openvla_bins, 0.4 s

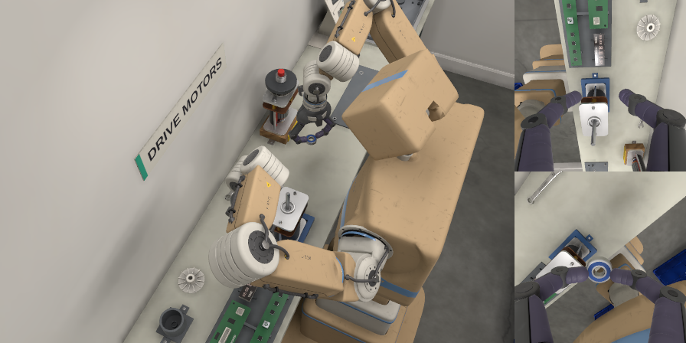R 151 -90 1351, 4 56 83, 94 -29 15, 23, tips 0 -21 130, 0 19 130. L -14 141 1198, 4 56 83, -90 -34 27, 46, tips 0 31 146, 0 -31 146. Base. Camera 1388, -4 -56 -83

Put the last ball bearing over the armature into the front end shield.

130 125 130 128 128 128 17 128 128 128 128 128 128 130 125 129 127 128 128 93 128 128 128 128 128 128 128 146 128
